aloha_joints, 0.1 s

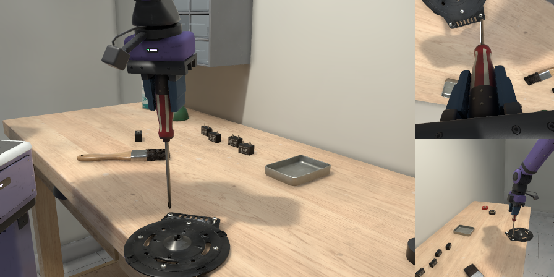R joints -33 20 -18 124 25 34 97, 694 106 207, 5 16 -99, -98 19 -2, 27. Camera 836 -495 331, -12 95 -29, 99 13 1
[-0.574, 0.344, -0.307, 2.161, 0.441, 0.596, 1.694, 0.29]

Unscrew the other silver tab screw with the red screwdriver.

[-0.666, 0.340, -0.398, 2.181, 0.469, 0.543, 2.016, 0.19]
